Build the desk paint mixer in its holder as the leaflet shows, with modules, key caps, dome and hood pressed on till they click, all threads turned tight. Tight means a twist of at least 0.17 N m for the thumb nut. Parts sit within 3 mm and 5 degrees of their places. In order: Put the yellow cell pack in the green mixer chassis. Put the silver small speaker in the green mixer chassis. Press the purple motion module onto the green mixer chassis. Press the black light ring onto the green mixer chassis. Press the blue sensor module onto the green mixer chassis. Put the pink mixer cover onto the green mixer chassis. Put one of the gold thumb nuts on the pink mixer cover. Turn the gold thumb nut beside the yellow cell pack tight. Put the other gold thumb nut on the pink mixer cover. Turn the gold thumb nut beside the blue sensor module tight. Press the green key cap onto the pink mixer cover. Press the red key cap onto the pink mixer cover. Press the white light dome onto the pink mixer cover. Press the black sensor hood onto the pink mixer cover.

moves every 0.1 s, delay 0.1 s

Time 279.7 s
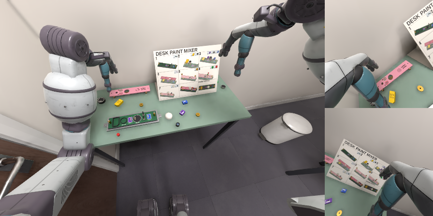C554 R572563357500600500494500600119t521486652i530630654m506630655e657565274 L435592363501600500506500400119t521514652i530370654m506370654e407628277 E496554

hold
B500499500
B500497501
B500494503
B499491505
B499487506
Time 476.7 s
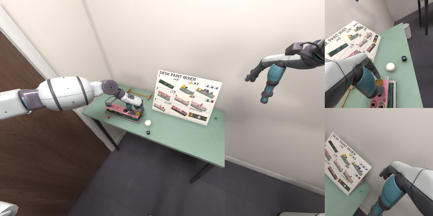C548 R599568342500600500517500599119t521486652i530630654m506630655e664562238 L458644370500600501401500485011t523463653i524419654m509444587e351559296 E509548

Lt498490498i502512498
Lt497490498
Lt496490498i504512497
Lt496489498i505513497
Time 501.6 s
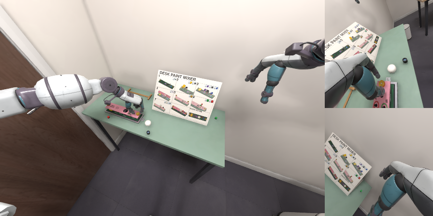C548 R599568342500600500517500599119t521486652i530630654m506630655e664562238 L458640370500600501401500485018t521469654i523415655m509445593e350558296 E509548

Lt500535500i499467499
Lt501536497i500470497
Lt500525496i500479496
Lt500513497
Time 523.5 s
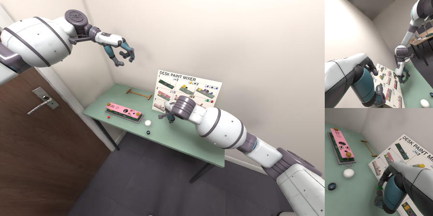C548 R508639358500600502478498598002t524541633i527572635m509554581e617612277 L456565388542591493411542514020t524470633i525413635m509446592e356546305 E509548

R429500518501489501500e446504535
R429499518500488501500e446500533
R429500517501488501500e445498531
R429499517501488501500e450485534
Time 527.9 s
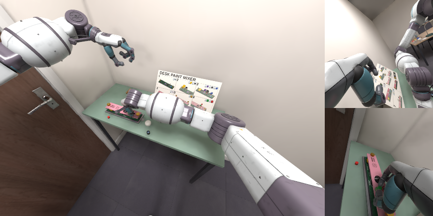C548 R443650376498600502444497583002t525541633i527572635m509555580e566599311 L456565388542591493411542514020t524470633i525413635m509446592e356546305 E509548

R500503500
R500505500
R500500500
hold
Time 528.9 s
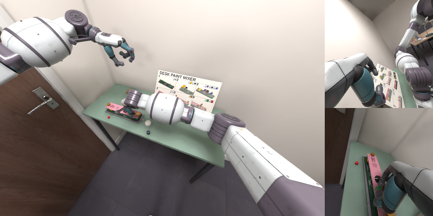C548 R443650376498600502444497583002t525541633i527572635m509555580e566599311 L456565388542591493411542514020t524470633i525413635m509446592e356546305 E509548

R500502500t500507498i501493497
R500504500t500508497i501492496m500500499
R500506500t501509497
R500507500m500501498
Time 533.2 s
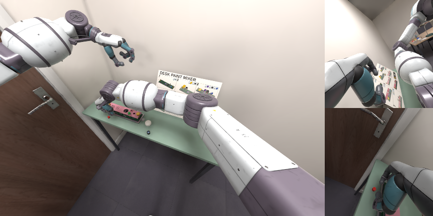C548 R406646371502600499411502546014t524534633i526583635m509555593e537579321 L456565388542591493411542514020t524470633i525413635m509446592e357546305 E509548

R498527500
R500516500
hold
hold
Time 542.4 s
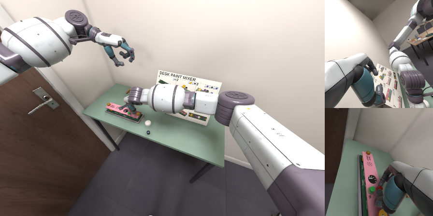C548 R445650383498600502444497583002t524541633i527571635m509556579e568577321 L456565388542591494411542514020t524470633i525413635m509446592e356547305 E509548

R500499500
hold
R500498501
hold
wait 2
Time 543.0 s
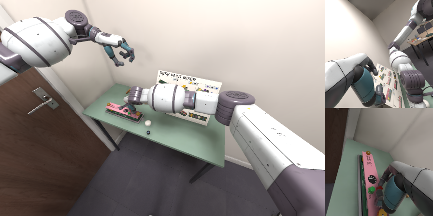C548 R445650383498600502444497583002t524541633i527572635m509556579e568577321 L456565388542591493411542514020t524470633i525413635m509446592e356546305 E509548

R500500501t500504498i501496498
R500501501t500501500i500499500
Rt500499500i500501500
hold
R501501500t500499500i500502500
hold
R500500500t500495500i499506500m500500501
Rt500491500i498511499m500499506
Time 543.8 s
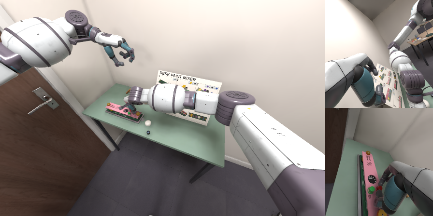C548 R445650383498600502444497583006t524539633i527574636m509556579e569577321 L456565388542591493411542514020t524470633i525413635m509446592e356546305 E509548

Ri499509499m500498509
Rt500497500i499505500m500498509
Rt500501500m500500507
R501498500t500496500i500504500m500500505
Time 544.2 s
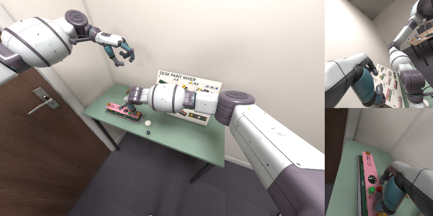C548 R445650383498600502444497583016t524532633i526584635m509554588e568577321 L456565388542591493411542514020t524470633i525413635m509446592e356546305 E509548

R501493500t500495500i499505500
R500490500m500500502
R500490500
R500493500i500501500
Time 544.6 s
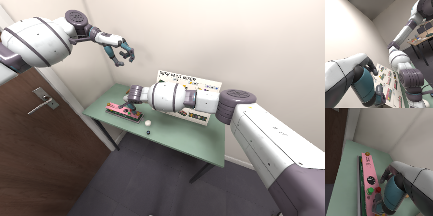C548 R445647383498600502444497583023t524528633i525588635m509554592e569576322 L456565388542591493411542514020t524470633i525413635m509446592e356546305 E509548

hold
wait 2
Rt500499501i499501502
Rt501494510i498510512
Rt501480519i497525519
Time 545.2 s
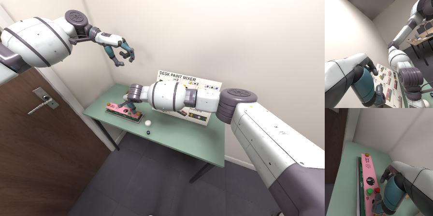C548 R445646383498600502444497583024t524527633i525589636m509554593e569575322 L456565388542591493411542514020t524470633i525413635m509446592e356546305 E509548

Rt502468518i498532515
Rt498467509i499526506
Rt497475501
Rt498486498i500507499
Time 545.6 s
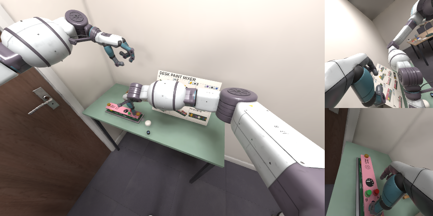C548 R445645383498600502444497583068t525500654i522623654m509554593e569574322 L456565389542591494411542514020t524470633i525413635m509446592e356547305 E509548

Rt497492498
Rt497494498
Rt497495498
hold
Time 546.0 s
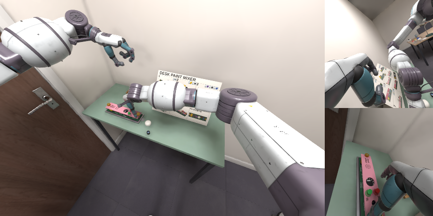C548 R445646383498600502444498583085t522486652i522628653m509554593e569574322 L456565388542591493411542514020t524470633i525413635m509446592e356546305 E509548

hold
Rt499499499
Rt499500500
Rt499501500
Rt499502500
R500495500t500512503i500496501
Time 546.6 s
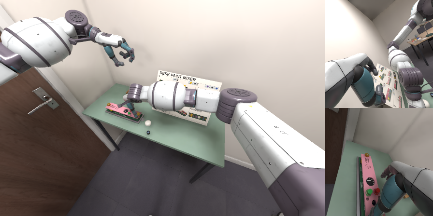C548 R445646383498600502444497583088t521483651i522628653m509554593e569575322 L456565388542591493411542514020t524470633i525413635m509446592e356546305 E509548

R501486500t500515503i500493502
R508475495500503501500t501517502i500491501
R522468483499507500500t500514501i500492500
R537472470499512499500t500510500i500494499
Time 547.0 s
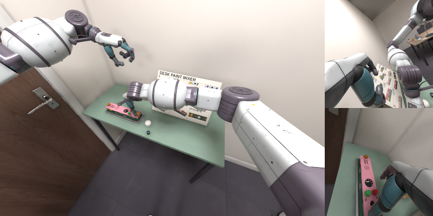C548 R446641382498600502445497584068t521497653i522618656m509554593e571572322 L456565388542591493411542514020t524470633i525413635m509446592e356546305 E509548

R550484461499515499500t500510500
R555501456498517499500t500510500i500496499
R554512457498517499500t500511500i500493499
R543522465498514498500t500510500i500491500
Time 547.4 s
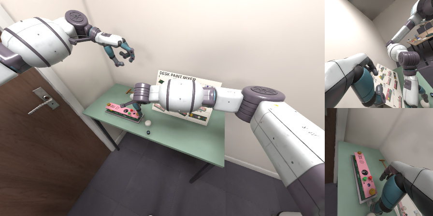C548 R464634368498600502462498593052t522510653i522612655m509554593e588571318 L456565388542591493411542514020t524470633i525413635m509446592e356547305 E509548

R527532478498509498500t500502500i500490500
R512534489t500501500i500490500
R503528497t500502500i500496500
R501517500i500496500
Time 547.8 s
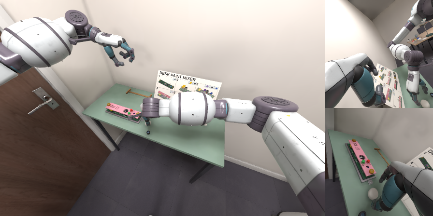C548 R476644358499600500476499597039t522517654i522600655m509554593e597577312 L456565388542591493411542514020t524470633i525413635m509446592e356547305 E509548

Rt500499500
R500501499500501500500t500503499i500493499m500500499
R500500499t500500499i500499500m499500500
Rt500502500m500500501
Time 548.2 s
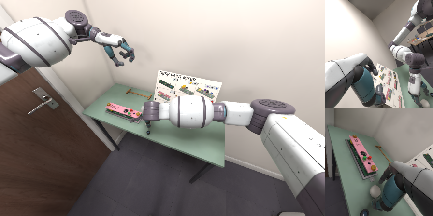C548 R477649358500600500476500597036t522519653i522595655m509554593e597579312 L456565388542591493411542514020t524470633i525413635m509446592e356546305 E509548

Rm500500501
hold
hold
R500503506
R499508511
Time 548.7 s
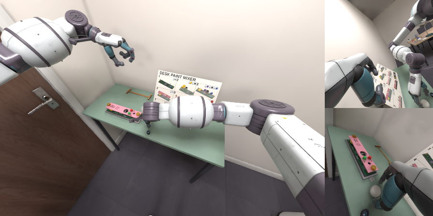C548 R477649358499600500476500597034t522521653i522595655m508554593e597579312 L456565388542591493411542514020t524470633i525413635m509446592e356546305 E509548

R499514510
R499517505
R500516501
R500513500
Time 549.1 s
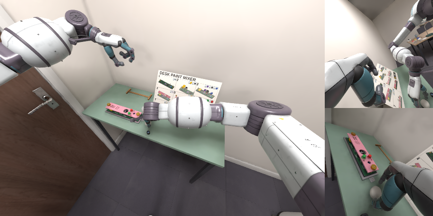C548 R476653361500600500476500597034t522521653i522595655m508554593e595581312 L456565388542591493411542514020t524470633i525413635m509446592e356546305 E509548

R500507499
hold
hold
hold
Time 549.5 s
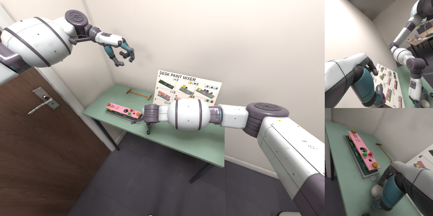C548 R476656361499600500476500597034t522521653i522596655m508554593e595583311 L456565388542591493411542514020t524470633i525413635m509446592e356547305 E509548

R500499499t500499500
R500495499t500502500i500498500e500500500
R499495499500499499500t500506500i500494500
Rt500509500i501491500
Rt500511500
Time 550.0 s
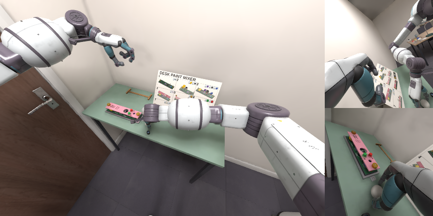C548 R476655361500600500476500597031t522522653i522594655m509554593e595583311 L456565388542591493411542514020t524470633i525413635m509446592e356546305 E509548

Rt500503499i500496499m500500499
Rt500505499i500493499m500500496
R501499500t501507498i501490498
R501494501m500500496
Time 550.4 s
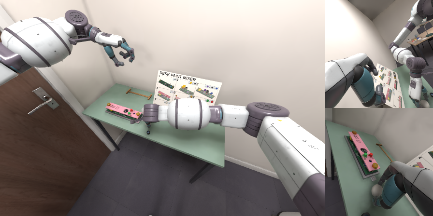C548 R476655361500600500476500597023t521528653i522588655m509554592e595583311 L456565388542591493411542514020t524470633i525413635m509446592e356546305 E509548

R500486502t500510498i501491498m500500496
R499470502500501500500m500500496
R495457503500502500500m500500496
R481453510500507500500m500500496
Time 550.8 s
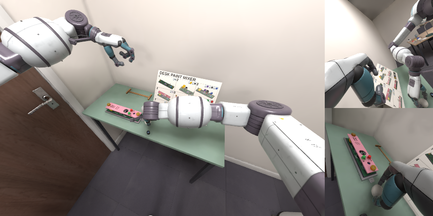C548 R476649361500600500476500597022t521528653i522587654m509554587e595580312 L456565388542591493411542514020t524470633i525413635m509446592e356546305 E509548

R464462517499512500500
R447478526499518500500t501510499m500500496
R438491532500522499500
R435500533500523499500e409507513
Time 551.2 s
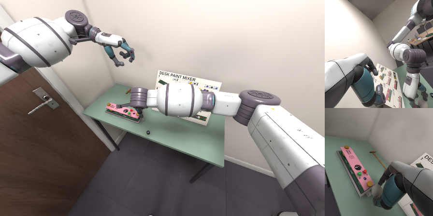C548 R464634368499600499491500600022t521528653i522587654m509554582e581574320 L456565388542591493410542514020t524470633i525413635m509446592e356547305 E509548

R438502531501522499500m500501498e412506506
R449506525501518500500e425505500
R461511518502514500500e441504497
R478515511502509500500e464506496
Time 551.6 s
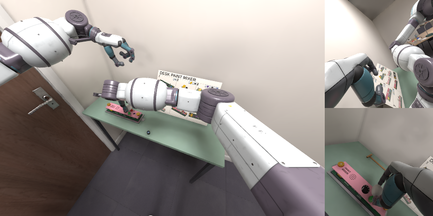C548 R441635379500600498520502598022t521528653i522587654m509555579e547576323 L456565388542591493411542514020t524470633i525413635m509446592e356546305 E509548

R489515505e482507496
R498510503
hold
hold
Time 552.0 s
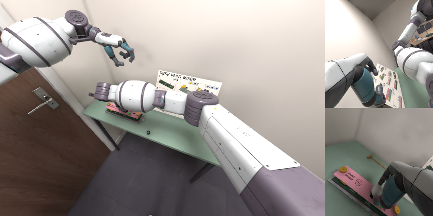C548 R435639383500600499528501596023t521528653i522587654m509555579e537578322 L456565388542591493411542514020t524470633i525413635m509446592e356546305 E509548

hold
hold
hold
hold
hold
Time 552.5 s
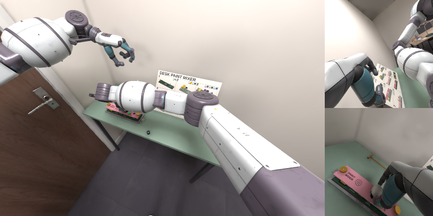C548 R435640383500600500527500596023t521528653i522587654m509555579e537578322 L456565388542591493411542514020t524470633i525413635m509446592e356547305 E509548

hold
R500501500
R500503499
R500504499
R500504499499500500500
R500504499
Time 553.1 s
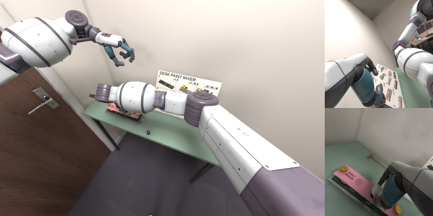C548 R435641383500600500527500596023t521528653i522587654m509555579e537578321 L456565388542591493411542514020t524470633i525413635m509446592e356547305 E509548

R501504498
R501505498
R500505499
R500505500
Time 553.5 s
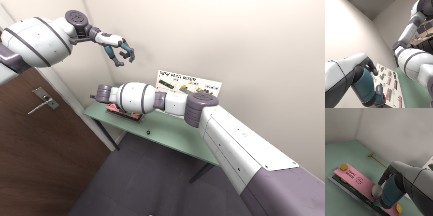C548 R435642382500600499527501596023t521528653i522587654m509555579e537579321 L456565388542591493411542514020t524470633i525413635m509446592e356547305 E509548

R500505500
R500505500
R500505500
R500505500
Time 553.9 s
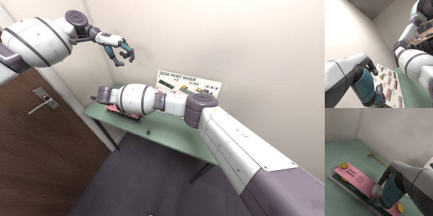C548 R435645382500600499527501596023t521528653i522587654m509555579e537580321 L456565389542591493411542514020t524470633i525413635m509446592e356547305 E509548

R500506500
R500506500
R500500500
hold
